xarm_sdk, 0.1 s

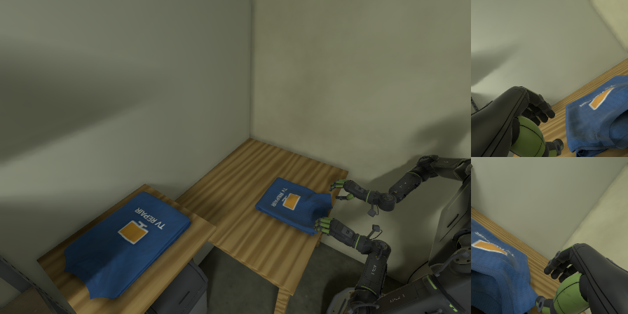R 463 -164 890, 68 2 -73, 73 2 68, 36, tips 15 21 124, 21 72 126, 4 73 125, -12 73 122, -28 75 109. L 421 75 890, 72 1 -69, -69 -9 -72, 35, tips 15 -22 124, 21 -71 126, 4 -72 125, -12 -72 122, -27 -74 109. Base. Camera 276 760 1745, 55 -58 -60, -74 -68 -2
right.set_servo_cartesian([463.1, -164.0, 890.1, 136.8, 0.1, 91.8])
right.set_gripper_position(322)
right.move_thumb(15.1, 21.3, 124.4)
right.move_index(21.1, 72.5, 125.8)
right.move_middle(4.1, 72.7, 125.4)
right.move_ring(-12.4, 72.9, 121.7)
right.move_little(-27.8, 74.6, 109.3)
left.set_servo_cartesian([420.6, 74.5, 890.3, -133.8, -3.5, -85.8])
left.set_gripper_position(310)
left.move_thumb(14.9, -21.6, 124.3)
left.move_index(20.6, -71.3, 125.6)
left.move_middle(4.1, -72.0, 125.3)
left.move_ring(-12.3, -72.2, 121.6)
left.move_little(-27.5, -74.3, 109.4)
base.move(0.0, 0.0, 0.0)

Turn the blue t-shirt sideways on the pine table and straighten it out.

right.set_servo_cartesian([471.3, -159.0, 892.6, 143.8, -0.1, 92.3])
right.set_gripper_position(323)
right.move_thumb(15.2, 21.1, 124.4)
right.move_middle(4.1, 72.8, 125.3)
right.move_ring(-12.3, 72.9, 121.6)
right.move_little(-27.7, 74.8, 109.3)
left.set_servo_cartesian([427.6, 80.2, 893.1, -139.4, -4.6, -85.4])
left.set_gripper_position(312)
left.move_thumb(15.0, -21.4, 124.3)
left.move_index(20.5, -71.3, 125.6)
left.move_ring(-12.3, -72.2, 121.5)
left.move_little(-27.4, -74.5, 109.4)
